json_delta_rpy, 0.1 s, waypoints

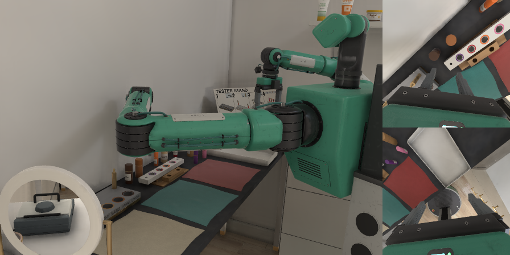R 486 -122 266, 0 0 -100, 0 -100 0, 110. L 551 446 128, 0 0 -100, -36 -93 0, 51. Base. Camera -581 1009 567, 79 -55 -26, -56 -83 3

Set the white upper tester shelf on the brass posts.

{"right": {"position": {"x": 0.1, "y": -0.4, "z": -0.5}, "rotation": {"roll": 0.1, "pitch": -0.1, "yaw": 0.0}}, "left": {"position": {"x": 10.9, "y": -23.2, "z": 0.7}, "rotation": {"roll": -0.1, "pitch": 0.1, "yaw": -9.0}}}
